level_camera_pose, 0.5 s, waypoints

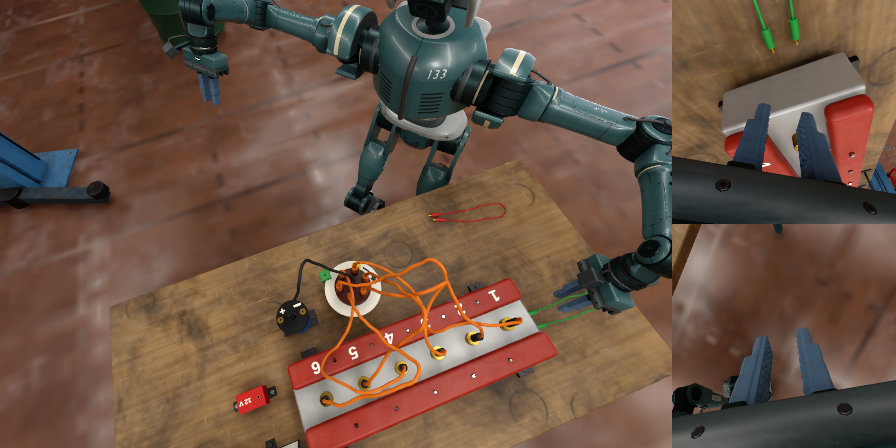R -388 612 690, -19 92 -33, -86 1 51, 23. L 471 762 151, -39 90 -18, -14 -25 -96, 25. Base. Camera 1711, -6 90 43, 100 7 0
R403653423481592467414501551023 L618691288461590482486475404025 B500500500

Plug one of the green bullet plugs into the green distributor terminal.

R403653422481592467414501551023 L619716287447583481533499406025
